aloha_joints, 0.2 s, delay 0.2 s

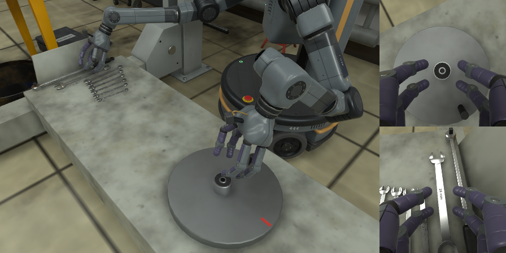R joints 58 -7 -23 38 31 -57 65, 935 8 46, 49 42 -77, 65 -76 0, 38, tips 22 -29 176, 22 29 176, -22 29 176, -22 -28 176. L joints -31 25 65 132 55 -103 83, 315 670 148, 40 11 -91, 26 -96 0, 55, tips 22 37 176, 22 -37 176, -22 -37 176, -22 37 176. Torso joints 83. Camera 397 1176 726, 3 -74 -67, -100 -4 0
[-0.540, 0.440, 1.137, 2.298, 0.959, -1.790, 1.443, 0.36, 0.022, 0.037, 0.176, 0.022, -0.037, 0.176, -0.022, -0.037, 0.176, -0.022, 0.037, 0.176, 1.009, -0.127, -0.399, 0.665, 0.543, -1.002, 1.139, 0.25, 0.022, -0.029, 0.176, 0.022, 0.029, 0.176, -0.022, 0.029, 0.176, -0.022, -0.028, 0.176, 0.083]

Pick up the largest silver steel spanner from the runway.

[-0.540, 0.441, 1.136, 2.298, 0.959, -1.789, 1.443, 0.36, 0.022, 0.037, 0.176, 0.022, -0.037, 0.175, -0.022, -0.038, 0.176, -0.022, 0.037, 0.176, 1.013, -0.141, -0.404, 0.610, 0.540, -0.934, 1.143, 0.25, 0.022, -0.029, 0.176, 0.022, 0.029, 0.176, -0.022, 0.029, 0.176, -0.022, -0.029, 0.175, 0.083]
